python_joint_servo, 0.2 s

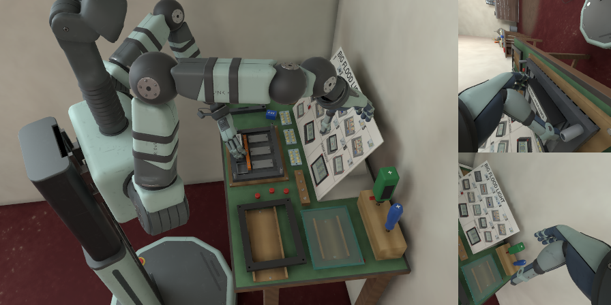R joints 170 -14 -36 99 -43 -35 11, 496 -264 1223, 0 0 -100, 100 0 0, 81, tips 13 -10 103, 18 89 104, 3 90 105, -11 90 102. L joints 116 24 4 116 -33 -6 -145, 417 114 816, 48 -23 -84, 43 90 0, 81, tips 13 20 98, 18 -100 98, 4 -99 100, -10 -94 100. Torso joints 714. Base. Camera 42 -710 1869, 24 59 -77, 88 -46 -8
right.servo_j([2.966, -0.246, -0.622, 1.721, -0.759, -0.616, 0.192])
right.gripper.move(0.081)
right.move_thumb(0.013, -0.010, 0.103)
right.move_index(0.018, 0.089, 0.104)
right.move_middle(0.003, 0.090, 0.105)
right.move_ring(-0.011, 0.090, 0.102)
left.servo_j([2.019, 0.423, 0.078, 2.028, -0.571, -0.099, -2.526])
left.gripper.move(0.081)
left.move_thumb(0.013, 0.020, 0.098)
left.move_index(0.018, -0.100, 0.098)
left.move_middle(0.004, -0.099, 0.100)
left.move_ring(-0.010, -0.094, 0.100)
torso.move(0.714)
base.move(0.000, 0.000, 0.000)

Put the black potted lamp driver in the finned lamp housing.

left.servo_j([2.005, 0.424, 0.080, 2.025, -0.575, -0.091, -2.535])
left.move_thumb(0.011, 0.012, 0.101)
left.move_index(0.017, -0.086, 0.103)
left.move_middle(0.004, -0.091, 0.102)
left.move_ring(-0.010, -0.095, 0.099)
